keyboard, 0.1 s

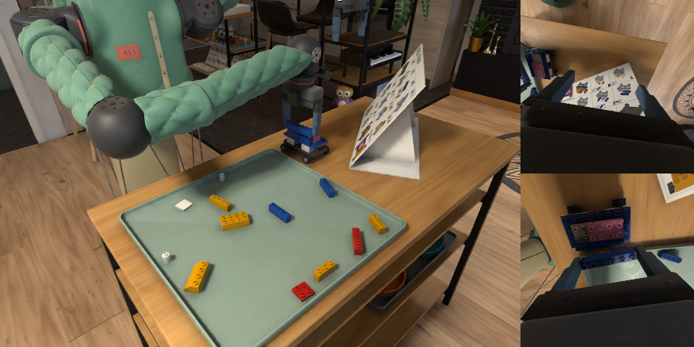R 104 446 921, -1 100 0, 72 0 -70, 95. L 283 258 1203, 0 100 0, 82 0 57, 110. Base. Camera 558, -2 55 83, 100 3 0

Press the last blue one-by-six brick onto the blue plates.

R> d10 w11 e2 x10
